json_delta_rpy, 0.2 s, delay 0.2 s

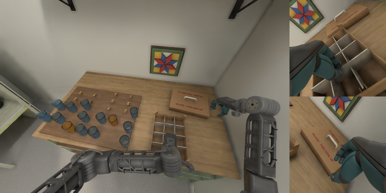R 665 -299 1035, 0 0 -100, 92 40 0, 34, tips 15 22 124, 23 71 125, 6 71 125, -10 41 67. L 451 -71 930, 8 0 -100, -100 0 -8, 0, tips 16 -40 124, 22 -52 126, 5 -51 125, -10 -37 59. Base. Camera 235 19 1573, 63 16 -76, 24 -97 0

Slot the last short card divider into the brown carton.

{"left": {"position": {"x": 0.0, "y": 0.2, "z": -0.6}}}
